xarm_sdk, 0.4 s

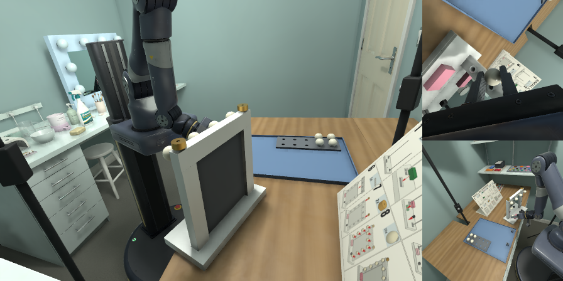R 435 35 125, 78 34 -53, 0 85 53, 28. Base. Camera 843 -413 454, -66 62 -43, 72 68 -12
arm.set_servo_cartesian([435.3, 35.3, 125.3, 134.6, 41.4, 146.4])
arm.set_gripper_position(213)
base.move(0.0, 0.0, 0.0)

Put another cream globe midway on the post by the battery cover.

arm.set_servo_cartesian([452.7, 6.4, 124.1, 130.1, 49.5, 144.7])
arm.set_gripper_position(4)
base.move(0.1, 0.0, 0.0)
